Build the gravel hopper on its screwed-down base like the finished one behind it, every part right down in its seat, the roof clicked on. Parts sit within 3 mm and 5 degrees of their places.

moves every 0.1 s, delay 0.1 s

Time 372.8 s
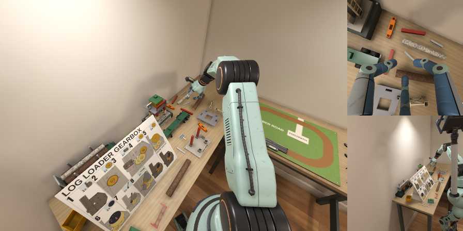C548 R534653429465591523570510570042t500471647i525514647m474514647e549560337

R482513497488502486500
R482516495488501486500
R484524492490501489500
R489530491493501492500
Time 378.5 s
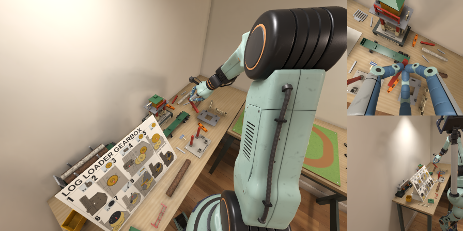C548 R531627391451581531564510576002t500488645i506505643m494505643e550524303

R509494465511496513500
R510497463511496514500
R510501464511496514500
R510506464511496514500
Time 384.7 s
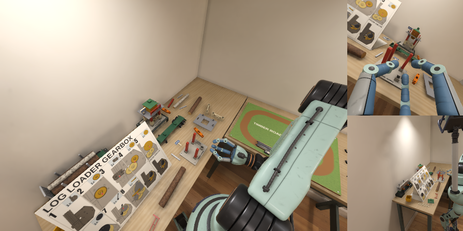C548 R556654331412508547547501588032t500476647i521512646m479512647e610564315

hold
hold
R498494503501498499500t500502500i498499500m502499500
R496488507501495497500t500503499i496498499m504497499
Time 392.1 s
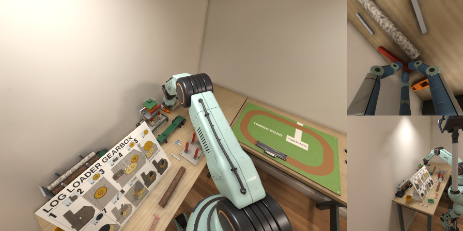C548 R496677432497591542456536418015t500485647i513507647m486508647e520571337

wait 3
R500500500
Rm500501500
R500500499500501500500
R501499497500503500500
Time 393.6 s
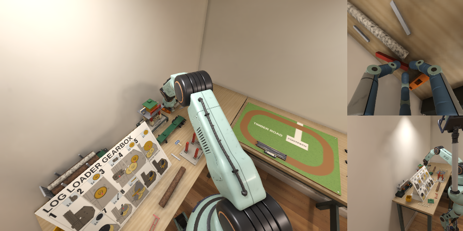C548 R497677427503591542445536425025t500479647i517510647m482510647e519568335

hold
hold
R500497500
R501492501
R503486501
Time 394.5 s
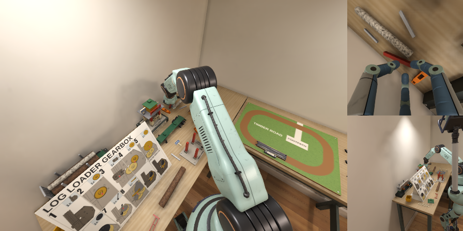C548 R499670428503591542445536425028t500478647i519511647m481511647e520563334

hold
R501499499499505501500t500489500i510506500m491505500
R502496499498510503500t500486500i513507500m488507500
R502494499498514504500
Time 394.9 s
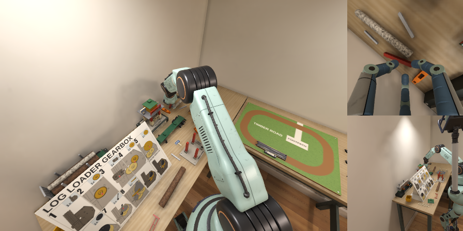C548 R499669427503591541443536426033t500475647i521512647m479512647e520563334

R503494498498516505500
R503494498497517506500
R503494499497517506500
R502495499497517506500
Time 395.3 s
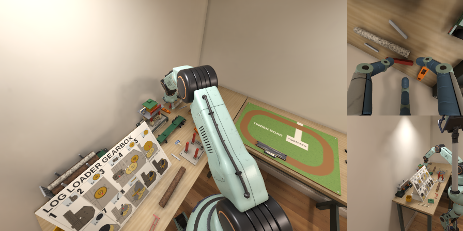C548 R501666427506593536423527442056t500464647i531518647m469518647e521562333

R502495499497518506500
R502496499497518506500
R501497500497518506500
R500498501497517506500
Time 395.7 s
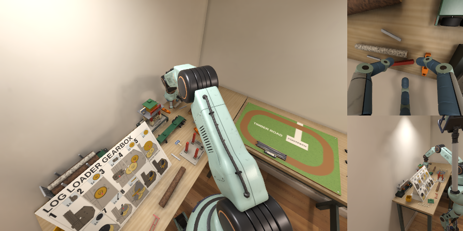C548 R501664426506595531408517464056t500464647i531518647m469518647e521563334

R499498501497517505500
R499499501497517505500
R499501502497517506500
R498502502497517506500
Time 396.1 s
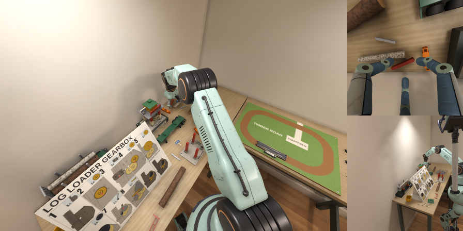C548 R501664426506597525401509489056t500464647i531518647m469518647e521566335

R497502503497518506500
R497503503497518506500
R497504504497517506500
R496505504497517506500
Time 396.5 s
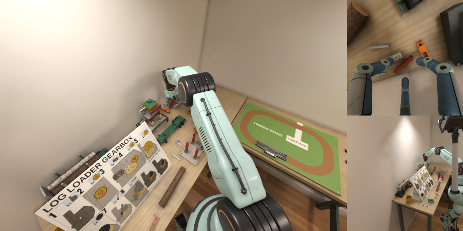C548 R500665427503598519401500516056t500464647i531518647m469518647e522570338

R496506504497517506500
R496506505498517506500
R495507505498517506500
R495508504497517506500
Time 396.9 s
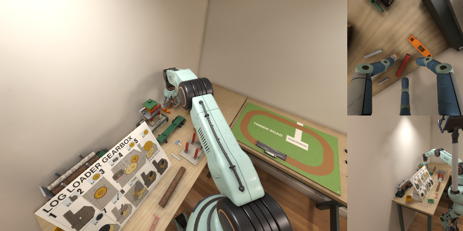C548 R498668429499599516409492541056t500464647i531518647m469518647e522577340

R495507505497516506500
R496505504498513505500
R496505503499510503500
R498502502499506502500
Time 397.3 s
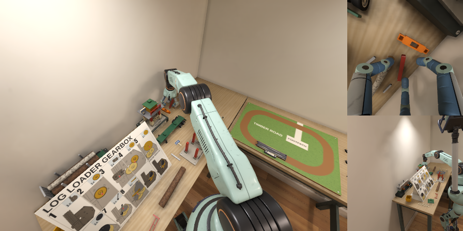C548 R496670430494599513420488559056t500464647i531518647m469518647e523584342

hold
R500500500500500500500
hold
hold
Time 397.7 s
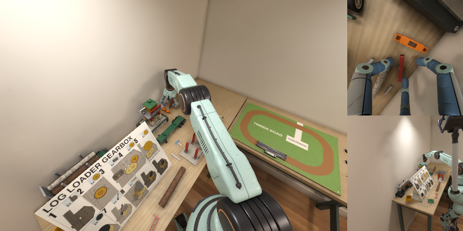C548 R495671431493599512423487563056t500464647i531518647m469518647e523586343

hold
R496505502
R493511503499500500500
R494514502
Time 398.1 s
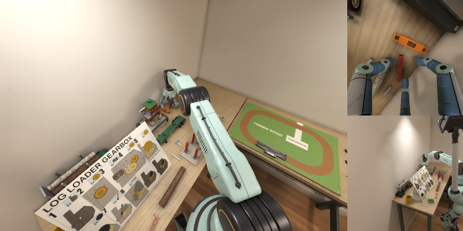C548 R494672431494599512423487563056t500464647i531518647m469518647e522588343

R497512501
R500510501
R501509500
R500505501
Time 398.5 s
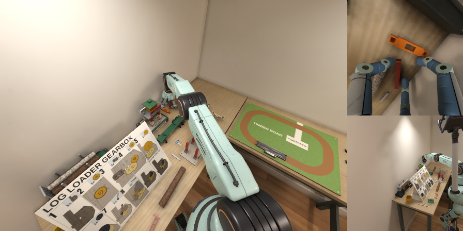C548 R493677432494599511423488563056t500464647i531518647m469518647e522595344

hold
hold
R500501500t500502499i498499499m502499499
Rt500506498i494497498m506496498
Rt500509498i489494497m511493497
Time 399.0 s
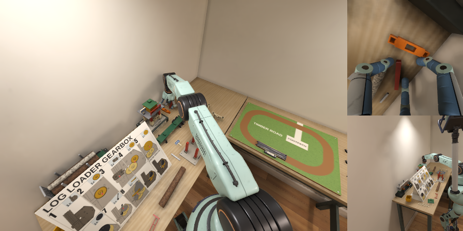C548 R493678432494599511423488563056t500464647i531518647m469518647e521596344

Rt500511497i486492495m514492495
Rt500507499i492495498m508495498
R500500500t500498501i503502502m497502502
Rt500495503i506504504m494504504
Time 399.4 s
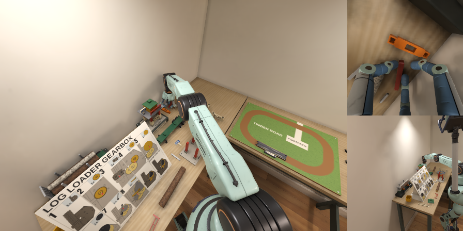C548 R493678432494599511423488563028t500476644i518510643m482510643e522596344

Rt500499501i501501501m499500501
R500501500t500501501i501501501m498501501
Rt500503499i496498499m504498499
Rt500503500i498499501m502499501
Rt500502500i499499500m502499500
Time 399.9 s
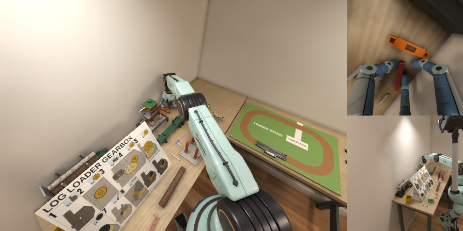C548 R493678432494599511423488563035t500474646i522513646m478513646e522596344

Rt500505499i494496498m506497498
Rt500510497i489493495m512493495
Rt500510497i488493495m512493495
Rt500508497
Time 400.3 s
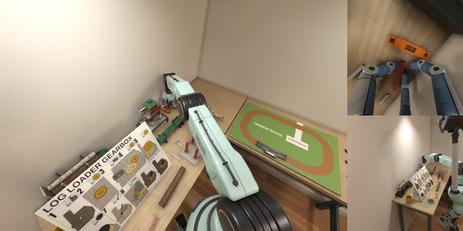C548 R493678432494599511423488563021t500480645i515509644m485509644e522596344

Ri495497498m505497498
Rt500506498i496497499m504496498
hold
Ri497496499
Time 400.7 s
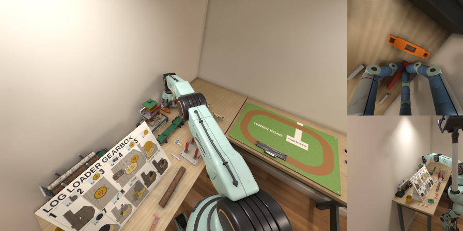C548 R493678432494599511423488563008t500484644i508507641m492507642e522596344

Rt500506498m504496498
hold
Ri497495498m504495498
R500501500t500507498m504495498
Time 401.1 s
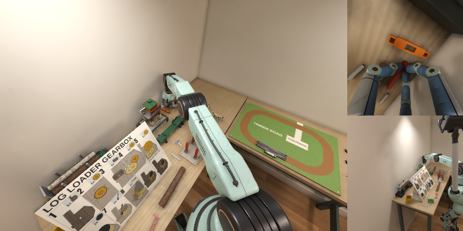C548 R493678432494599511423488563007t500485644i507507642m493507642e522596344

R500499500
R500496500
R501493500t500507497i495494497m505494496
R501491499
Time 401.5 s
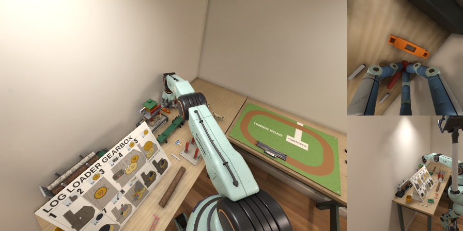C548 R493677432494599511423488563007t500486645i507507642m493507643e522596344

R501493499
hold
hold
hold
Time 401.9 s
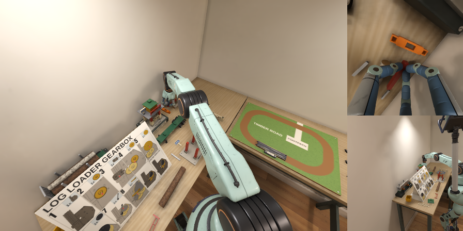C548 R494675432494599511423488563007t500486645i507507643m493507643e522593343

R503490497
R507480495
R511473492
R513475490
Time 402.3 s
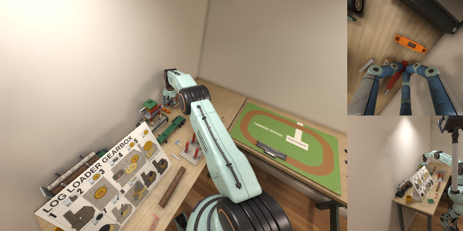C548 R495671431494599512423488563007t500486645i507507643m493507643e523586342

R509483492
hold
hold
hold
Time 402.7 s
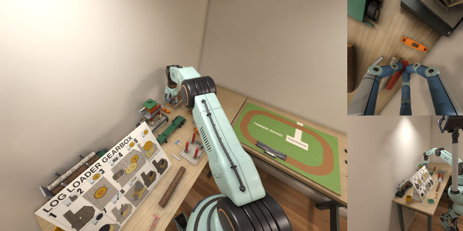C548 R499664428493599512423488563007t500486645i507507643m493507643e524575340

R504497496500502502500
R509493492500505506500
R514489488500508510500
R517489484500509512500
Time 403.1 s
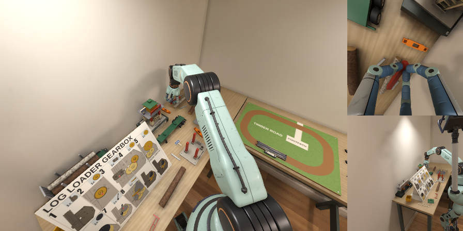C548 R501662425488599512427483567007t500486645i507507643m493507643e526571339

R519489481500511514500
R520489480500512515500
R521489480500511515500
R521490480500511515500
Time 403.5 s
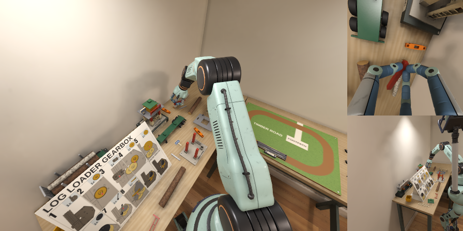C548 R509657417470594516445469577007t500486645i507507643m493507643e535556334

R520491480500512515500
R520491479500512515500
R520491479500511515500
R520492480500511515500
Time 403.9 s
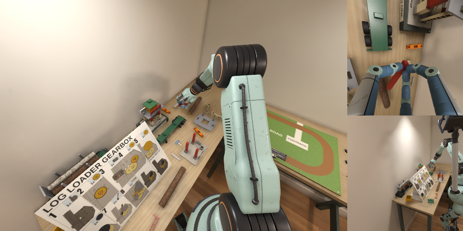C548 R517653408453585523467459585007t500486645i507507643m493507643e544545327

R520493480499512515500
R520493479499511515500
R519494480500511515500
R519495480500512515500
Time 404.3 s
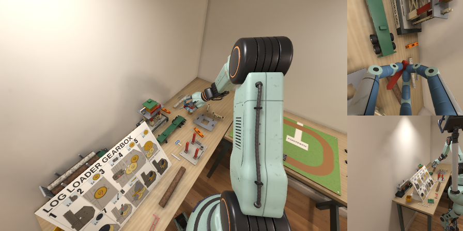C548 R525649400440573532492454589007t500486645i507507643m493507643e551539322

R519495480500511515500
R520495479500511515500
R520496479500511515500
R519496479500512515500
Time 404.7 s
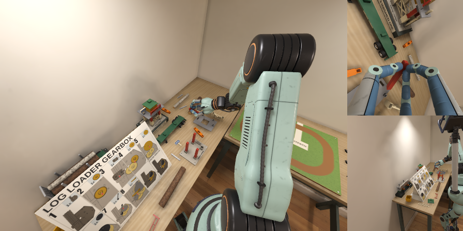C548 R534646391432559544518455588007t500486645i507507643m493507643e558537320

R519497479500512515500
R518497479500511515500
R518498479500511515500
R518498480500511515500
